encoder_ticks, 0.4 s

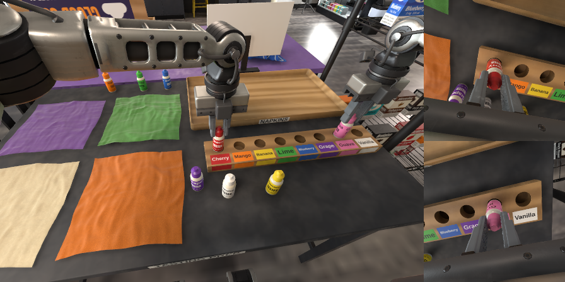R joints -46 121 24 86 -65 67 -171, 446 -446 99, 0 0 -100, 0 -100 0, 22. L joints 98 -2 -101 73 -80 82 -106, 445 -75 99, 1 1 -100, 0 -100 -1, 22. Torso joints 357. Base. Head -8 48. Camera 118 -11 429, 66 -9 -74, -14 -99 0
1529,3429,2319,3028,1310,2815,108,22,3161,2023,896,2879,1143,2977,840,22,357,0,0,2048,1958,2594

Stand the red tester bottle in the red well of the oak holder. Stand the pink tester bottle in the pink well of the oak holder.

1507,3429,2319,3027,1306,2792,104,16,3146,2022,886,2879,1131,2963,842,16,357,0,0,2048,1956,2593
